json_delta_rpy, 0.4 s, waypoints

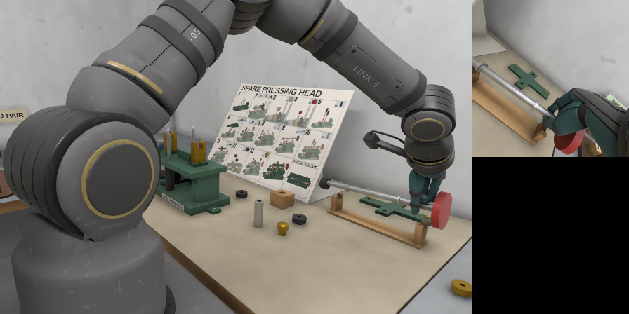R 588 -101 886, 1 12 -99, 100 -7 1, 0, tips 14 39 102, 17 48 105, 5 28 68. Base. Camera -16 -294 1117, 63 73 -25, 76 -64 3

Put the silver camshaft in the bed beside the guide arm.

{"arm": {"position": {"x": 0.3, "y": -0.3, "z": 2.9}, "rotation": {"roll": 0.2, "pitch": 0.0, "yaw": 0.0}, "thumb": {"thumb_x": 1.4, "thumb_y": 14.7, "thumb_z": -7.0}, "index": {"index_x": -0.1, "index_y": -9.3, "index_z": -3.7}, "middle": {"middle_x": -0.2, "middle_y": -0.4, "middle_z": 2.6}}, "base": {"forward": -0.1, "left": 0.1, "turn_left": 0.0}}
